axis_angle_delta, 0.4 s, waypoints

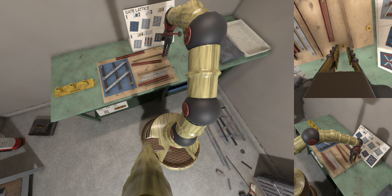R 692 -2 65, 1 -1 -100, 100 2 1, 27. Base. Camera 35 188 714, 36 -2 -93, -6 -100 0

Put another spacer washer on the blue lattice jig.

position: 0.1 0.2 -3.3; rotation: -0.55 0.54 0.64 0.1
base: 0.0 0.0 0.0
